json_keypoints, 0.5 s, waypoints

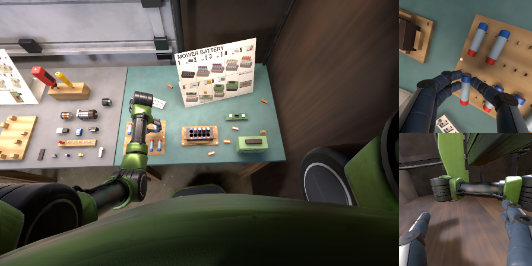R -1 -227 1275, -13 -2 99, -99 3 -13, 126, tips 0 -75 146, 12 74 147, -12 74 147. L 484 179 914, -6 -29 -95, -20 94 -27, 13, tips 0 17 144, 12 -14 146, -12 -13 146. Base. Head -7 68. Camera 87 -7 1794, 37 -4 -93, -12 -99 0
{"right": {"points": [15.1, -224.7, 1156.1, 71.8, -228.8, 1284.6, -73.0, -225.2, 1265.6], "thumb": [0.0, -74.9, 145.6], "index": [11.5, 73.7, 146.7], "middle": [-11.5, 73.7, 146.7]}, "left": {"points": [491.1, 214.0, 1028.5, 480.3, 194.4, 909.4, 487.0, 163.7, 918.4], "thumb": [0.0, 16.5, 144.4], "index": [11.5, -13.6, 145.9], "middle": [-11.5, -13.0, 146.3]}, "base": [0.0, 0.0, 0.000], "head": [-0.120, 1.191]}

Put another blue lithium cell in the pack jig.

{"right": {"points": [15.4, -225.0, 1156.1, 72.0, -229.2, 1284.6, -72.8, -225.5, 1265.5], "thumb": [0.0, -74.8, 145.6], "index": [11.5, 73.6, 146.8], "middle": [-11.5, 73.6, 146.8]}, "left": {"points": [463.5, 202.6, 1011.1, 458.6, 115.4, 928.2, 472.1, 106.1, 939.6], "thumb": [0.0, 2.5, 138.3], "index": [11.5, -2.4, 141.7], "middle": [-11.5, -0.5, 141.3]}, "base": [0.0, -0.1, 0.000], "head": [-0.121, 1.189]}
